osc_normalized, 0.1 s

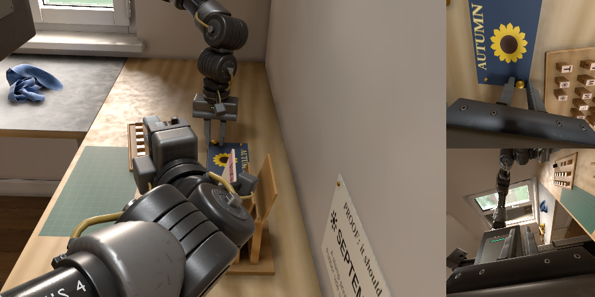R 392 -99 317, -40 92 0, 0 0 -100, 16. L 473 334 42, 0 0 -100, -99 10 0, 26. Base. Camera 484 -581 602, 1 84 -54, 100 1 4

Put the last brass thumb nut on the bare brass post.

[0.000, 0.000, 0.000, 0.000, 0.000, 0.000, 0.71, 0.002, 0.003, 0.003, 0.001, -0.008, 0.322, 0.53, 0.000, 0.000, 0.000]
